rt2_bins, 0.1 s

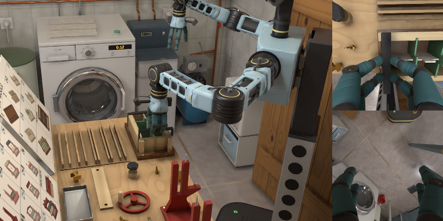R 538 -205 229, 0 0 -100, 0 100 0, 112, tips 19 -66 131, 19 66 131, -19 66 131, -19 -66 131. L 399 383 112, 3 3 -100, 59 -81 0, 10, tips 19 11 130, 19 -15 130, -19 -15 130, -19 11 130. Base. Camera -124 1686 955, 31 -82 -48, -93 -37 4

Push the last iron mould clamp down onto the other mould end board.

0 128 128 128 128 128 128 0 128 128 128 128 128 128 128 128 128 128 128 128 129 129 127 128 128 128 255 128 128 128 128 128 128 128 128 128 128 128 128 128 128 128
